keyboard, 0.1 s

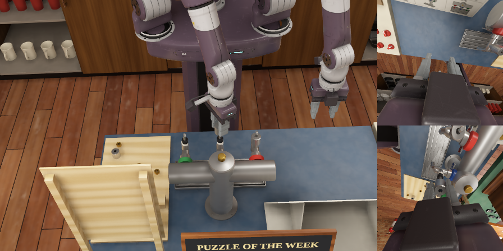R 42 1024 851, -1 100 1, 50 1 -87, 28. L 349 1009 883, 0 100 1, -100 0 1, 44. Base. Camera 1326, -4 76 64, 100 5 0

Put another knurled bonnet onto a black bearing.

R> a1 f3 x28
